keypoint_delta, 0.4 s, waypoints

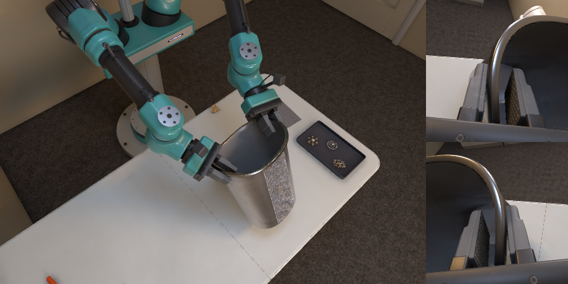R 45 683 343, 85 32 -42, -47 11 -88, 22. L 174 678 481, 44 31 -84, -86 -11 -49, 23. Camera 963, 1 84 54, 100 -1 0

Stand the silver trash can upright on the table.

R418429431474568541481573548 L399430449490567530477573532
